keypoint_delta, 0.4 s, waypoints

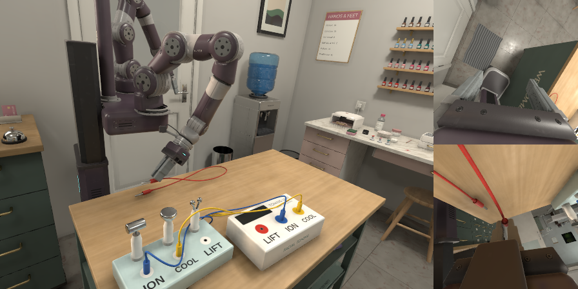R -162 403 700, -53 70 -48, 56 -14 -81, 13. L -250 237 1377, 28 96 7, 82 -21 -54, 94. Base. Camera 499, 3 36 93, 100 -9 0

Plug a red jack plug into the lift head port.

R542426449504507509464494529 L499500499501499501501499501 B500500500
